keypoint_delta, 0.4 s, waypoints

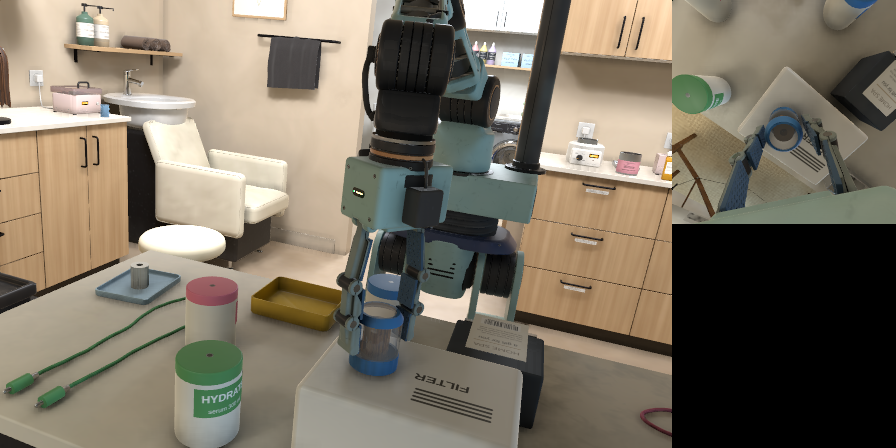R 72 272 542, -1 100 0, 83 0 56, 63. Base. Camera 1275, 3 28 96, 100 -9 0

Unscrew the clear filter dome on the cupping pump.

R500499499491501569513501433 B500500500
